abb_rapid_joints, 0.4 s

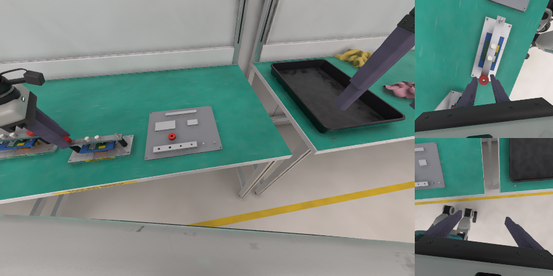R joints 135 61 -100 108 -60 111 -129, 360 -300 285, 0 0 -100, 0 -100 0, 128. L joints 70 87 -65 103 -90 95 142, 376 491 80, 0 0 -100, -80 -60 0, 38. Torso joints 295. Base. Camera 143 5 448, 59 4 -81, 6 -100 0
T_ROB_R: MoveAbsJ [134.5,61.2,-99.8,108.1,-59.7,110.8,-129.3], vmax, fine, tool0;
T_ROB_R: g_MoveTo 128.0;
T_ROB_L: MoveAbsJ [70.4,87.4,-65.1,102.9,-89.7,95.4,142.4], vmax, fine, tool0;
T_ROB_L: g_MoveTo 38.5;
Set_torso [294.9];
Set_base [0.0,0.0,0.0];

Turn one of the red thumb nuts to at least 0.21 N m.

T_ROB_L: MoveAbsJ [85.5,87.3,-80.7,102.5,-89.1,95.0,165.9], vmax, fine, tool0;
T_ROB_L: g_MoveTo 0.5;
Set_base [0.0,-0.1,0.0];
